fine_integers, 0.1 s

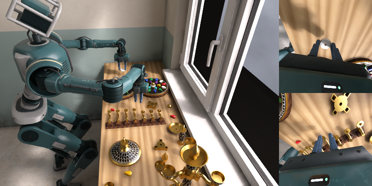R 498 -194 781, 0 -1 -100, 81 -59 0, 21. L 540 279 752, 0 0 -100, 90 -43 1, 36. Base. Camera 158 -1090 1505, 30 76 -57, 93 -36 0
49782,-19439,78083,27963,14189,-36,2144,54003,27884,75169,26525,16740,38,3646,0,0,0

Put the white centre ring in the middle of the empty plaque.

49782,-19439,78081,27964,14190,-36,2144,54002,27873,75162,26525,16738,36,2658,-214,-322,157
